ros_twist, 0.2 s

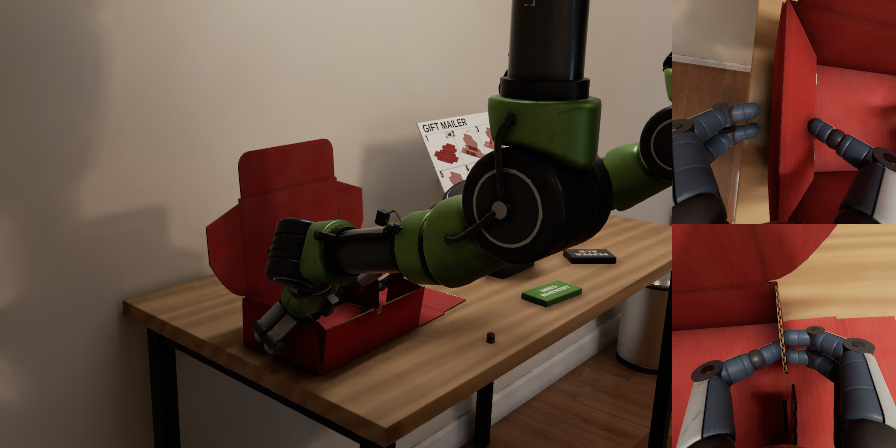R 553 -108 42, 72 3 -70, 5 -100 0, 0, tips 0 -7 127, 12 7 129, -12 7 131. L 500 119 38, 55 -10 -83, 1 -99 12, 46, tips 0 32 129, 12 -31 131, -12 -32 131. Base. Camera -264 811 501, 67 -69 -27, -72 -70 1

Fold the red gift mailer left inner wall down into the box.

right_twist: {linear: {x: 0.000, y: 0.000, z: 0.000}, angular: {x: 0.00, y: 0.00, z: 0.00}}
right_gripper: {position: 0.000}
right_thumb: {thumb_x: 0.000, thumb_y: -0.001, thumb_z: 0.006}
right_index: {index_x: 0.000, index_y: 0.000, index_z: 0.000}
right_middle: {middle_x: 0.000, middle_y: -0.003, middle_z: -0.009}
left_twist: {linear: {x: -0.003, y: 0.003, z: -0.004}, angular: {x: 0.04, y: -0.08, z: 0.04}}
left_gripper: {position: 0.043}
left_thumb: {thumb_x: 0.000, thumb_y: 0.000, thumb_z: 0.000}
left_index: {index_x: 0.000, index_y: 0.023, index_z: 0.000}
left_middle: {middle_x: 0.000, middle_y: 0.025, middle_z: 0.000}
cmd_vel: {linear: {x: 0.000, y: 0.000}, angular: {z: 0.00}}
